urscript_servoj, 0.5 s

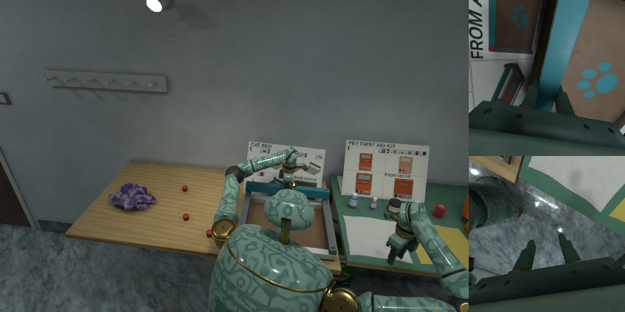R joints 157 66 -99 115 -117 144 -74, 455 -320 977, 0 -1 -100, 94 -35 0, 46. L joints 131 36 -91 77 -124 129 -65, 646 239 908, 0 0 -100, -87 -50 0, 30. Torso joints 94. Base. Camera -481 -319 1834, 67 54 -51, 63 -78 0
servoj([2.7412, 1.1480, -1.7223, 1.9988, -2.0384, 2.5144, -1.2872]) # right
rq_move(148) # right
servoj([2.2831, 0.6353, -1.5843, 1.3413, -2.1704, 2.2437, -1.1281]) # left
rq_move(186) # left
set_torso([0.094])
set_base([0.000, 0.000, 0.0000])

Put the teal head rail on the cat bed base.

servoj([2.7420, 1.1487, -1.7222, 1.9998, -2.0385, 2.5153, -1.2872]) # right
servoj([2.2586, 0.6428, -1.5789, 1.3599, -2.1727, 2.2215, -1.1056]) # left
rq_move(209) # left
